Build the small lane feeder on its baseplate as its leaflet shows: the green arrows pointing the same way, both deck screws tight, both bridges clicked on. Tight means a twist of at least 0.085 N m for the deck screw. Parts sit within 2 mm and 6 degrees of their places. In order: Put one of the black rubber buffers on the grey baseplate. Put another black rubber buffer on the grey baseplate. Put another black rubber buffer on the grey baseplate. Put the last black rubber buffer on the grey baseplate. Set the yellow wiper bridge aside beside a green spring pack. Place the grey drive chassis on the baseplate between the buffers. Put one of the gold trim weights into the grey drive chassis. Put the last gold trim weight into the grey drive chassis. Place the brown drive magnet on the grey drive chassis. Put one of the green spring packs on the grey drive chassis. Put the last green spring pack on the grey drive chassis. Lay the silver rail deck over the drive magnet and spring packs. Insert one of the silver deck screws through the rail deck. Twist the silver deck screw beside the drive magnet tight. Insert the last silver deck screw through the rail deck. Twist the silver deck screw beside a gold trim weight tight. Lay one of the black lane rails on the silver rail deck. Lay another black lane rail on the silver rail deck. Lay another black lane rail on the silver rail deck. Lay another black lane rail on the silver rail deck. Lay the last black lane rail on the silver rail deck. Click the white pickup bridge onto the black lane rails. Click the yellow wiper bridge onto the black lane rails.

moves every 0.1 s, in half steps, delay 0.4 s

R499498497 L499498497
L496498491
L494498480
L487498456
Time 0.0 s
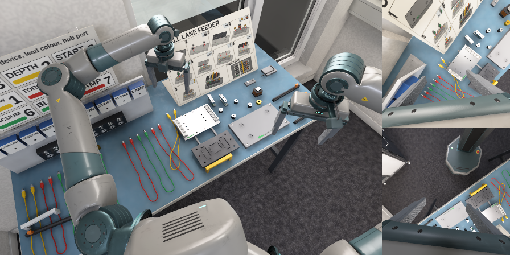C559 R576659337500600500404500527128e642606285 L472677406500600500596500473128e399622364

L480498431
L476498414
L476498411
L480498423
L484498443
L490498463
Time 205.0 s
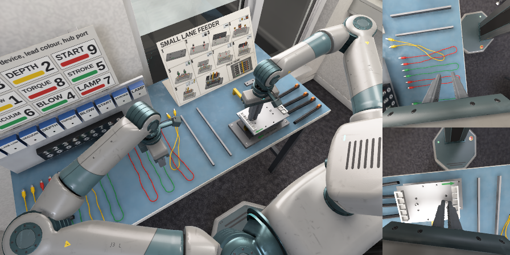C559 R557706386500600500402500478009e635629418 L464688332500600500550500413032e414630264

R507498493500652500500e504486498
R504498493502638501500e501488498
R504498493502620501500e501488498
R502498494502606501500e498490499
R502498494500600500500
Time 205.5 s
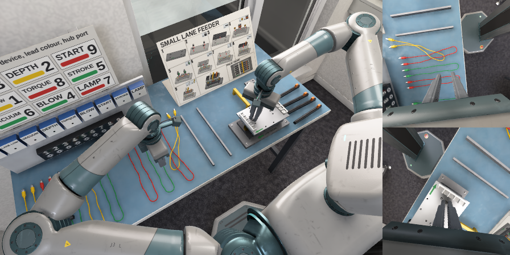C559 R559706386500600500425500566009e636627417 L464688332500600500550500413032e414630264

R502498494499596502500
R502498494499596502500e499490497
R502498494500596500500
R500498496500596500500
R500498496500596500500
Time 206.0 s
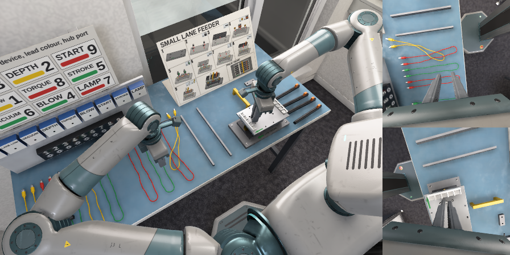C559 R559706385500600500494500600009e636624417 L464688332500600500550500413032e414630264

R499498494500596500500e492488497
R499498494500596500500
R499498494500592500500
R499498497500568500500
hold
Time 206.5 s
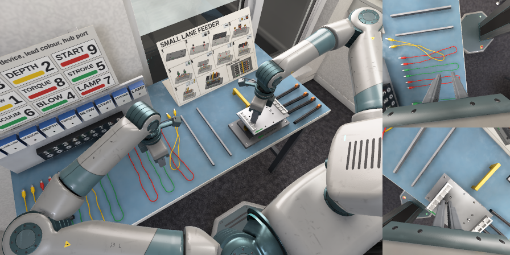C559 R559706384500600500555500584009e636622417 L464688332500600500550500413032e414630264

hold
hold
hold
hold
R503498499502500501510
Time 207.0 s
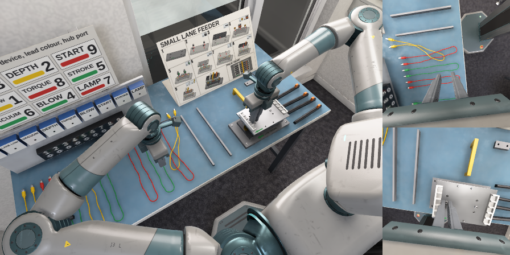C559 R558706383500600499587500549009e635620416 L464688332500600500550500413032e414630264

R503498499502500501504
hold
R501498498500500500500
hold
R501500498
hold
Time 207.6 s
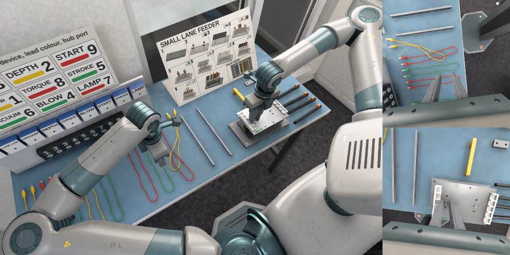C559 R558706384500600500588500548012e635620416 L464688332500600500550500413032e414630264

hold
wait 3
R502480497
R504458498
R511424505
R523404512500500500517e540450478
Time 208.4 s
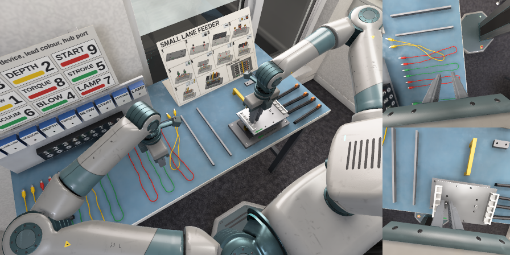C559 R558706383500600500588500548013e635620416 L464688332500600500550500413032e414630264

R548412528
R574436544
R598470562
R613496571
R622514577e636548465
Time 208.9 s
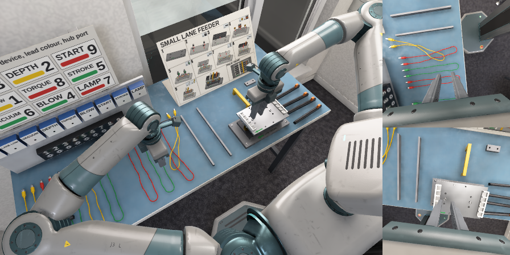C559 R560695385500600500588500548030e638616414 L464688332500600500550500413032e414630264

R624520578501502498500e634552459
R625522576e627550452
R625522576
R625522576
R624522578
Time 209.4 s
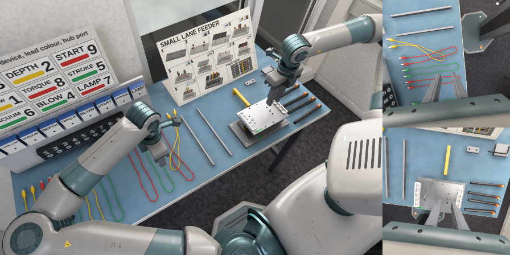C559 R579691397499600499588501548030e661618409 L464688332500600500550500413032e414630264

R625522579
R625522579
R624524578501502498500
R623528575e561538449
R613546569e549534455
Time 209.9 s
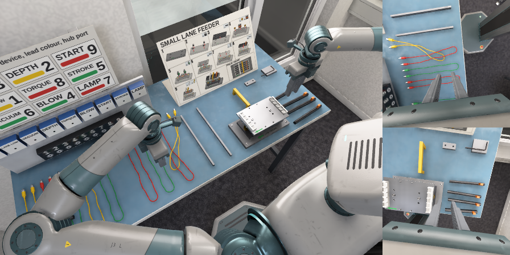C559 R603695413499600500588501547030e685629399 L464688332500600500550500413032e414630264

R599566560e541532462
R570584542
R542590527
R520572513
R508548505
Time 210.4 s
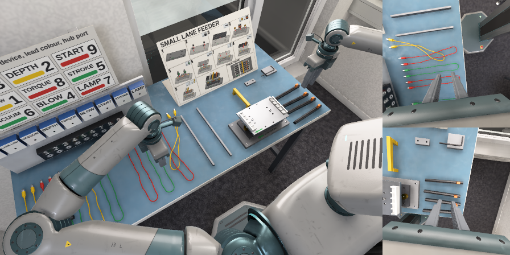C559 R626702428500600499588501547030e700638388 L464688332500600500550500413032e414630264

R503524499
R499510497
hold
hold
hold
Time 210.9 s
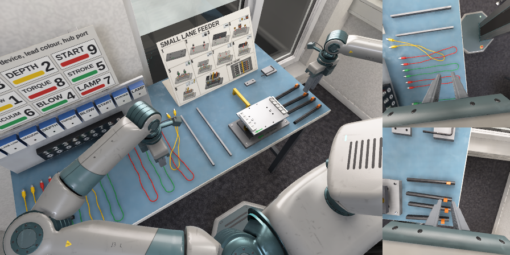C559 R633716433500600500588500547030e703643385 L464688332500600500550500413032e414630264

hold
R497514498
R494528498
R494538498
R496538500
R497528498
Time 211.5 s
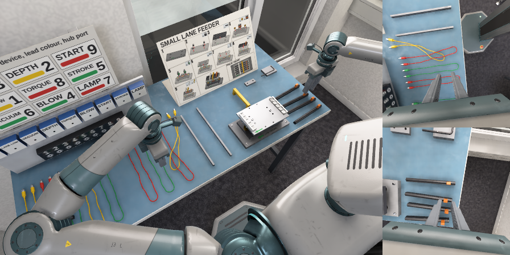C559 R633717433500600500589500547030e703643385 L464688332500600500550500413032e414630264

hold
R499504497
R499500497502500501470
hold
hold
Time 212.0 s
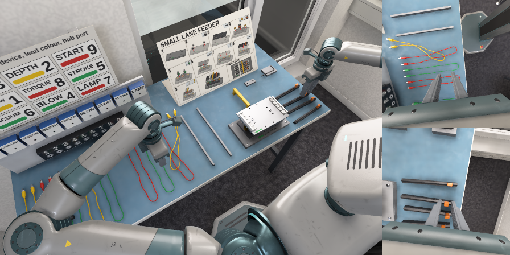C559 R632724433500600500589500546030e702644386 L464688332500600500550500413032e414630264

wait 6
R498498499
hold
hold
R499480497
R499460497
R498424496
R494396494
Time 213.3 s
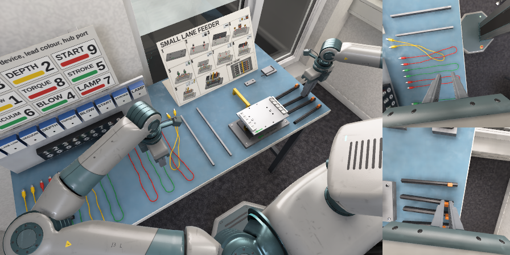C559 R632724433500600500589500546013e702644386 L464688332500600500550500413032e414630264

R485376490e491468506
R473370483498500499500e484458514
R454374471
R436384459
R417404448
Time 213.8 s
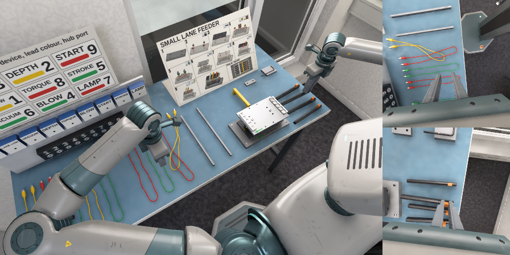C559 R632716433499600501589500547013e703643385 L464688332500600500550500413032e414630264

R403422441
R392442434500498500500
R386458433
R382468428499498502500e418446552
R379476429e409442551
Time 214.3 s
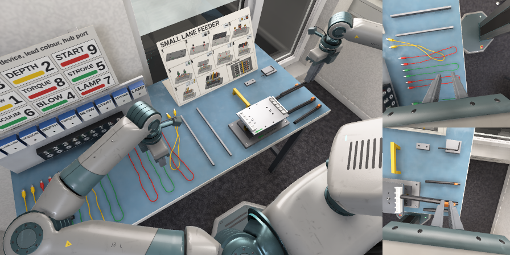C559 R623693428500600501589500546013e698635389 L464688332500600500550500413032e414630264

R382482428
R386492430
R403516441499498502500
R424542452
R452562467
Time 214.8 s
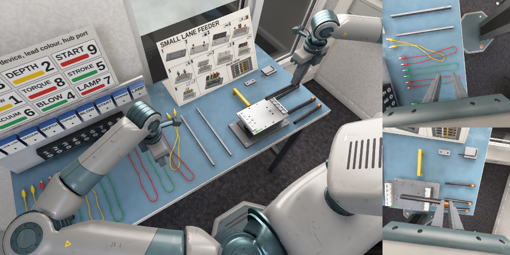C559 R601684415500600501588499547013e684625399 L464688332500600500550500413032e414630264

R474566481
R489550491e486514510
R498530496e494510506
R499514497
hold
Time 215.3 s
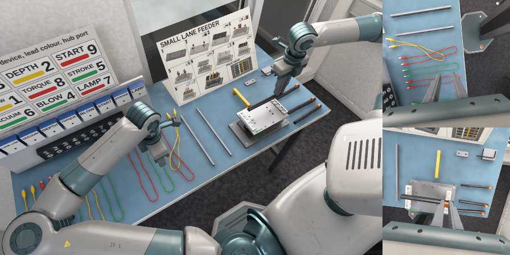C559 R583688404500600500588499548013e667620407 L464688332500600500550500413032e414630264

hold
hold
hold
R501500498502500497500
R501502498504500493500
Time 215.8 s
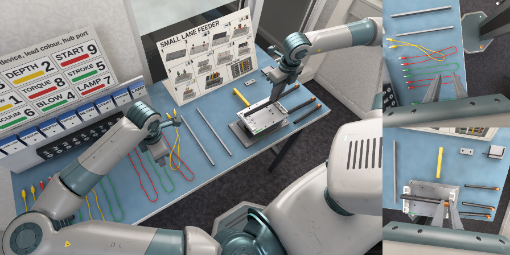C559 R581695403500600500588500548013e666622408 L464688332500600500550500413032e414630264

R501506498
R501510498
R499510497
R498508496
R498508496499500502500
R499510497498500503500
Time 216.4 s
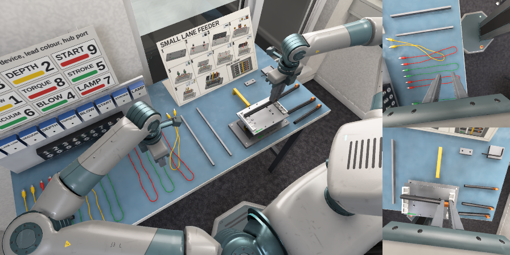C559 R581695404502600502588497548013e664621409 L464688332500600500550500413032e414630264

R500510500
R502510501497500505500
hold
hold
R503500499
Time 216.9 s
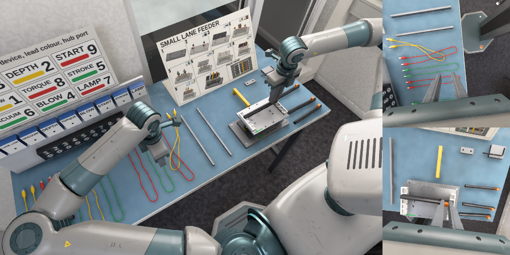C559 R581698403502600501588497548013e663622409 L464688332500600500550500413032e414630264

hold
hold
R501500498500500500510
R501500498500500500509
hold
hold
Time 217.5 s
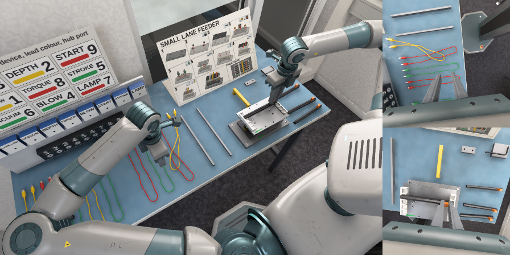C559 R581699403500600500587500548013e665624409 L464688332500600500550500413032e414630264

R501498498
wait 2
R501480498
R503458499
R511430502
R525416506500500500508e523466479
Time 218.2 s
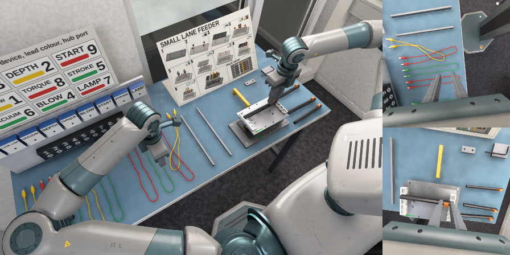C559 R581699404500600500587500548022e665624409 L464688332500600500550500413032e414630264

R551430516
R580460527500502500500
R606498534
R623524542
R630540544
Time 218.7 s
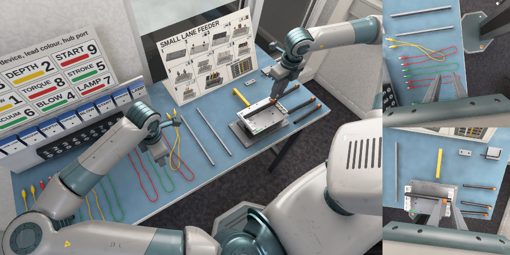C559 R583689404500600500587500548030e667621407 L464688332500600500550500413032e414630264

R633544544
R633546544e599558430
R635546545503502499500
R634548547
R630554544
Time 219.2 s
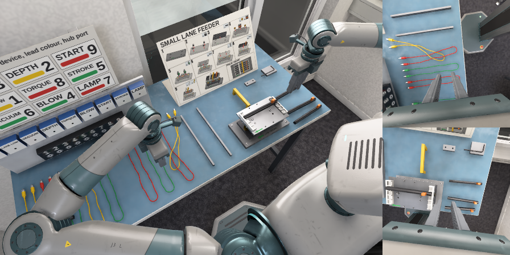C559 R603690412499600499588501548030e685627398 L464688332500600500550500413032e414630264

R615572539
R594588531
R561592520
R535584508
R515560502501500498500
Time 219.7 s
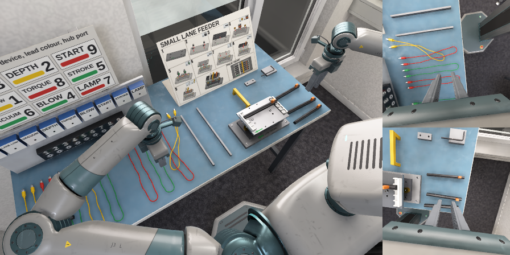C559 R629700421499600500588501547030e704639384 L464688332500600500550500413032e414630264

R506536499
hold
hold
hold
hold
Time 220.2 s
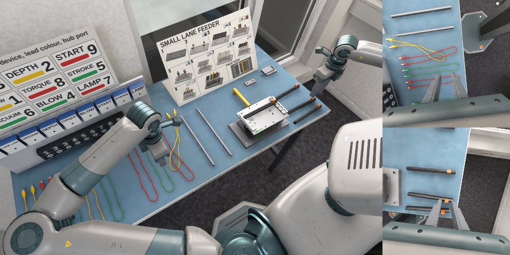C559 R639716425500600500588500547030e710646377 L464688332500600500550500413032e414630264

R499512497
R499526497500502500500
R499538497
R499538497
R500528496
R499514497
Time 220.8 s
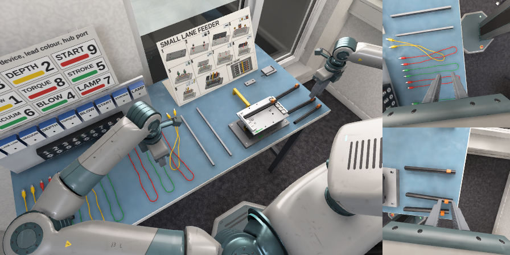C559 R639718425500600500588500547030e710646377 L464688332500600500550500413032e414630264

hold
R501500498500500500470
R501498498
hold
hold
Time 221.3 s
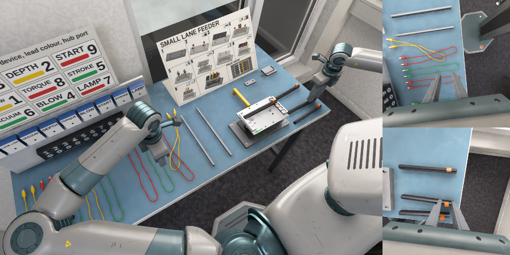C559 R639724425500600500589500546030e709647377 L464688332500600500550500413032e414630264

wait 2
R499480497
R499460497
R495424497
R490396494
R477376488
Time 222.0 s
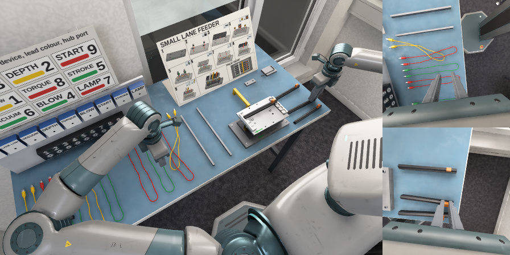C559 R639724425500600500589500546013e709647377 L464688332500600500550500413032e414630264

R461374480
R437384469e462454542
R417400459e454444551
R401420451498498499500
R389438447
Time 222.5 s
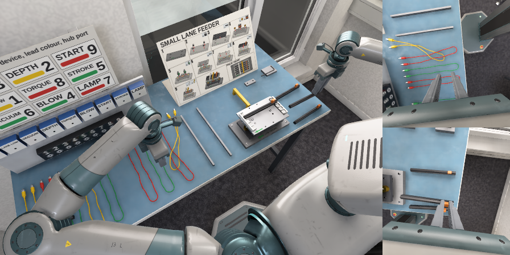C559 R637708424500600500589500546013e709646377 L464688332500600500550500413032e414630264

R383452443
R376460441
R375464440e406436566
R375464440499498502500e397430563
R376468441
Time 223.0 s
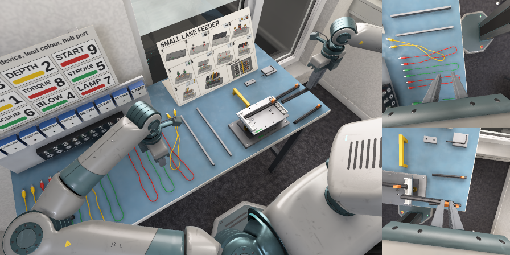C559 R620691416500600500588500547013e701636387 L464688332500600500550500413032e414630264

R383478443
R401504451
R421534460
R449556475
R474562486
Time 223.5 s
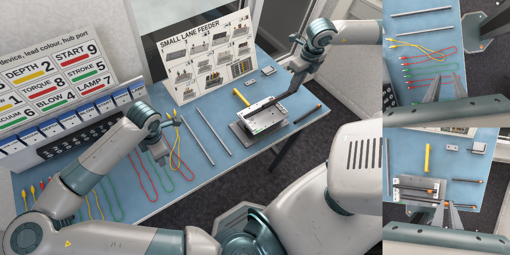C559 R596684405501600500588499547013e682623399 L464688332500600500550500413032e414630264

R490550494
R498532496
hold
hold
R501500498
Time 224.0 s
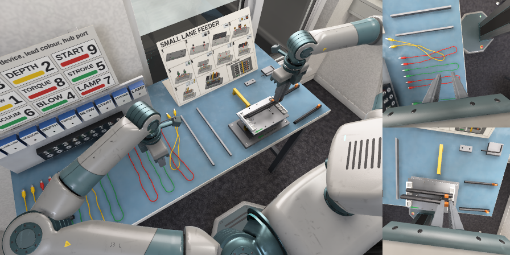C559 R583692399501600499588500547013e668620407 L464688332500600500550500413032e414630264

hold
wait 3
R502498497
hold
hold
hold
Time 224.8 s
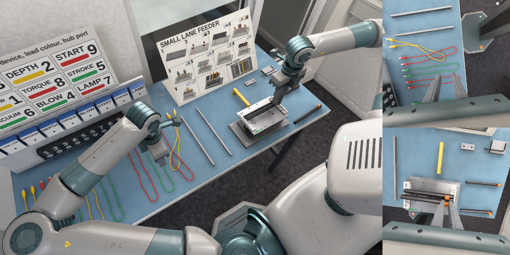C559 R583695399500600500588500548013e667623408 L464688332500600500550500413032e414630264

R503500499504498498500
R506502499506498494500
R506506499e486490503
R504510498
R499510497
R498508496
R498508496499500502500
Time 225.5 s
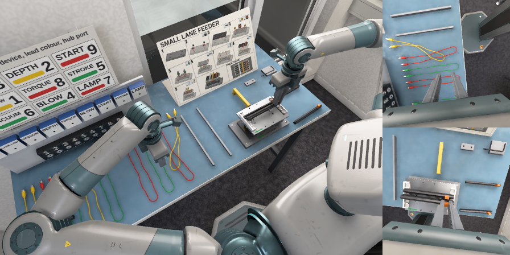C559 R583695399501600501588499548013e667622408 L464688332500600500550500413032e414630264

R499510497498500503500
R501510498497500505500
R503510499
hold
hold
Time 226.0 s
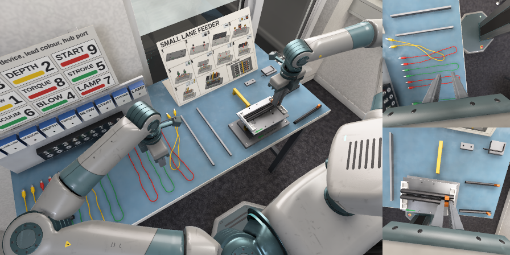C559 R583697399503600502588497548013e665622408 L464688332500600500550500413032e414630264

hold
R503500499
hold
hold
R503500499500500500510
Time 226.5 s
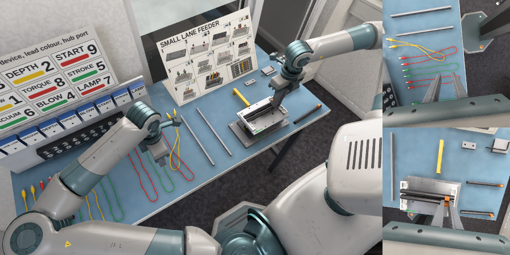C559 R583699399500600500588500548013e667624408 L464688332500600500550500413032e414630264

R501500498500500500509
R501500498
hold
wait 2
R501478498
R503456499
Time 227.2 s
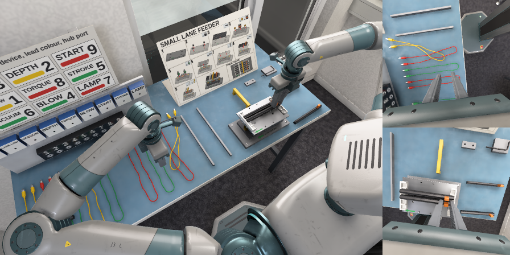C559 R583699399500600500588500548022e668624408 L464688332500600500550500413032e414630264

R508428505
R518414516500500500508
R537430540500498500500
R558462562e555506473
R577498584500498500500
R590524597
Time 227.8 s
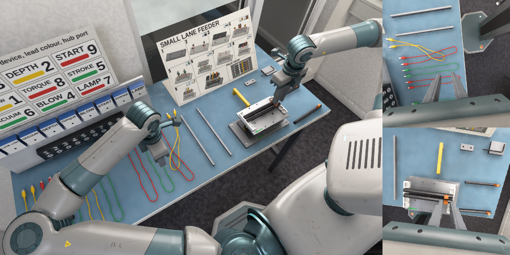C559 R584692400500600500588500548026e668622407 L464688332500600500550500413032e414630264

R594538602500496500500
R598544604
R598546604501496498500
R596548606e545536474
R596550606503498499500e535530477
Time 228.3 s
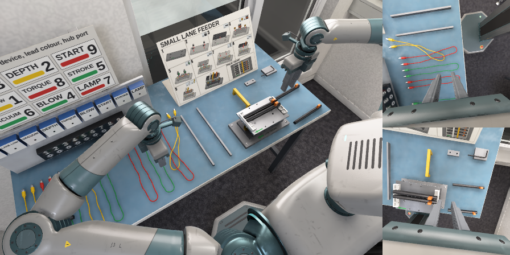C559 R596688414499600500587501549030e679624402 L464688332500600500550500413032e414630264

R594554602503498499500
R584570591
R569588574503498499500
R546594550
R525588528503498499500
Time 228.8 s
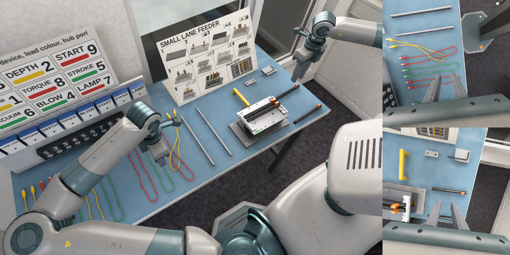C559 R614697435499600499586501551030e690633396 L464688332500600500550500413032e414630264

R510562511
R503536502
hold
hold
hold
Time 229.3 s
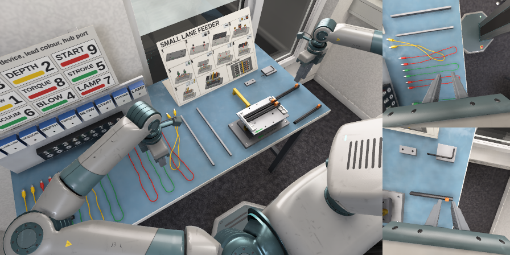C559 R625714447500600499585501552030e693639395 L464688332500600500550500413032e414630264

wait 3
R499498497
hold
R497498498
hold
hold
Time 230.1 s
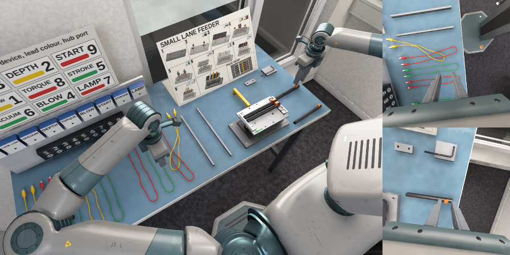C559 R625717447500600500585500553030e693640395 L464688332500600500550500413032e414630264

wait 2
R500512496
R500526496
R500538496
R501538498
R501528498
Re490496508
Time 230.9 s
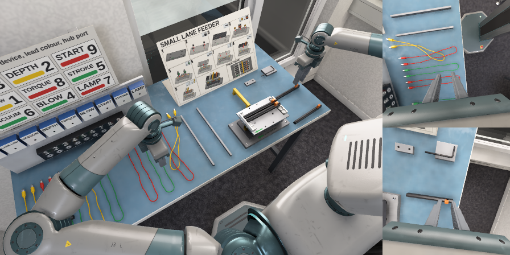C559 R625717447500600500585500553030e692640395 L464688332500600500550500413032e414630264

R499504497
R499500497500500500470
hold
hold
hold
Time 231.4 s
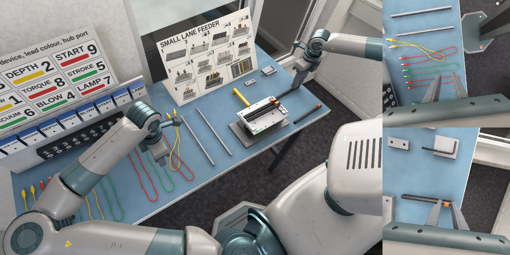C559 R625724447500600500585500553030e692642395 L464688332500600500550500413032e414630264

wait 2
R499480497
R499460497
R498424496
R494396491
R480378483e491462504
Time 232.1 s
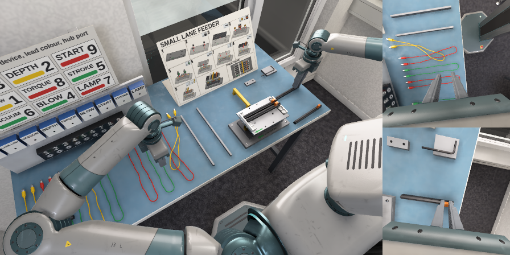C559 R625724447500600500585500553013e692642395 L464688332500600500550500413032e414630264

R467374470498502499500e483454508
R449384454
R432400438
R418420427498502499500
R407436418500502500500
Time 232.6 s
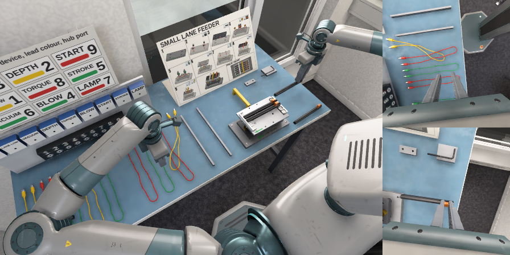C559 R624711446499600500585500552013e693639394 L464688332500600500550500413032e414630264

R402450412500504500500
R398458410e439456533
R397462409e431454534
R398464410e425450533
R400470411497502501500e419456534
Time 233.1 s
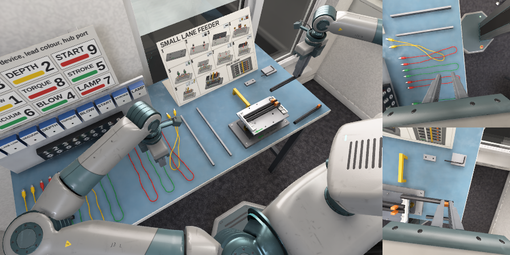C559 R611692435500600500586500551013e687631397 L464688332500600500550500413032e414630264

R403478413e419456531
R417504426499504502500
R435532442
R460556463
R480562480
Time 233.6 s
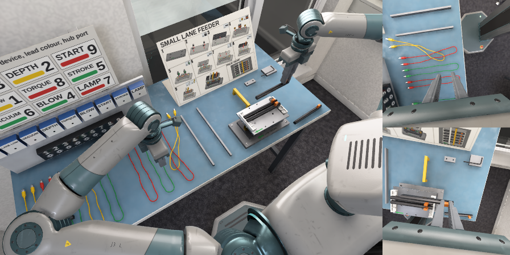C559 R591685418501600501587499550013e675622404 L464688332500600500550500413032e414630264

R493550489
R499530494
R500514496
hold
hold
